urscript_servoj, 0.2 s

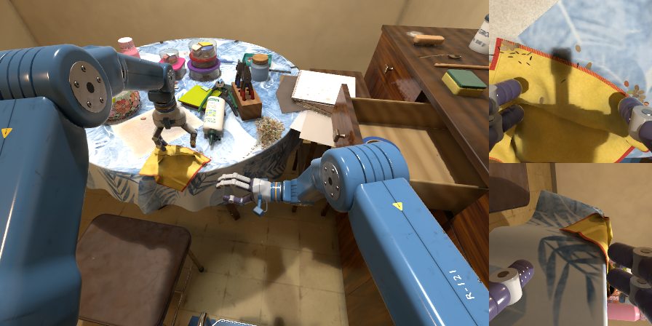R joints 101 -18 75 103 -76 -155, 555 137 729, 0 98 -17, 0 17 98, 59, tips 0 -39 145, 12 37 147, -12 37 147. L joints 124 10 63 -6 -58 96, 665 309 800, 2 0 -100, 20 -98 0, 77, tips 0 48 146, 12 -47 147, -12 -46 147. Torso joints 560. Head 9 47. Camera 154 12 1320, 66 10 -74, 15 -99 0
servoj([1.7677, -0.3084, 1.3073, 1.7943, -1.3343, -2.6981]) # right
rq_move(136) # right
set_thumb([0.000, -0.039, 0.145]) # right
set_index([0.012, 0.037, 0.147]) # right
set_middle([-0.012, 0.037, 0.147]) # right
servoj([2.1695, 0.1714, 1.1064, -0.1095, -1.0150, 1.6823]) # left
rq_move(99) # left
set_thumb([0.000, 0.048, 0.146]) # left
set_index([0.012, -0.047, 0.147]) # left
set_middle([-0.012, -0.046, 0.147]) # left
set_torso([0.560])
set_head([0.1499, 0.8194])

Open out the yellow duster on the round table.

servoj([1.7684, -0.3086, 1.3093, 1.7953, -1.3342, -2.6998]) # right
rq_move(134) # right
set_thumb([0.000, -0.040, 0.146]) # right
set_index([0.012, 0.038, 0.147]) # right
set_middle([-0.012, 0.038, 0.147]) # right
servoj([2.2155, 0.1865, 1.1970, -0.1285, -0.9710, 1.6237]) # left
rq_move(83) # left
set_thumb([0.000, 0.052, 0.146]) # left
set_index([0.012, -0.051, 0.147]) # left
set_middle([-0.012, -0.051, 0.147]) # left
set_head([0.1480, 0.8201])
